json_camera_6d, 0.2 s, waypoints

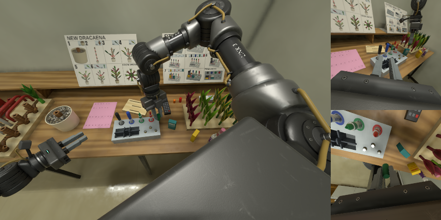R -36 29 590, 15 77 62, 81 -45 37, 18. L -353 113 498, 60 -48 64, 79 48 -38, 19. Base. Head -32 52. Camera 658, 0 -62 -79
{"right": {"position": [-0.036, 0.029, 0.590], "rotation": [-0.563, -0.452, 0.692, 0.813, -0.451, 0.368], "gripper": 0.018}, "left": {"position": [-0.353, 0.113, 0.498], "rotation": [0.130, -0.734, -0.666, 0.793, 0.481, -0.375], "gripper": 0.019}, "base": [0.000, 0.000, 0.000], "head": [-0.558, 0.907]}

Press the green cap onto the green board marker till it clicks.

{"right": {"position": [-0.086, -0.013, 0.585], "rotation": [-0.542, -0.469, 0.697, 0.827, -0.444, 0.344], "gripper": 0.000}, "left": {"position": [-0.353, 0.114, 0.499], "rotation": [0.130, -0.738, -0.662, 0.790, 0.481, -0.381], "gripper": 0.019}, "base": [0.000, 0.000, 0.000], "head": [-0.557, 0.907]}
